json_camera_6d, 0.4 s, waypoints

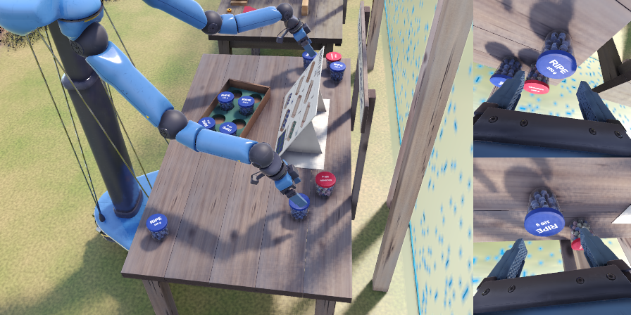R 203 112 1556, 58 53 62, -11 -70 71, 89. L 332 -496 2147, 58 54 61, -9 -70 70, 87. Base. Camera 1304, -7 -70 -71
{"right": {"position": [0.203, 0.112, 1.556], "rotation": [-0.808, 0.474, 0.349, -0.106, -0.701, 0.705], "gripper": 0.089}, "left": {"position": [0.332, -0.496, 2.147], "rotation": [-0.809, 0.467, 0.357, -0.095, -0.703, 0.704], "gripper": 0.087}, "base": [0.000, 0.000, 0.000]}

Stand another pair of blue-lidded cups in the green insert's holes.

{"right": {"position": [0.209, 0.118, 1.552], "rotation": [-0.806, 0.476, 0.351, -0.105, -0.699, 0.708], "gripper": 0.089}, "left": {"position": [0.338, -0.498, 2.151], "rotation": [-0.807, 0.470, 0.358, -0.098, -0.704, 0.703], "gripper": 0.087}, "base": [0.000, 0.000, 0.000]}
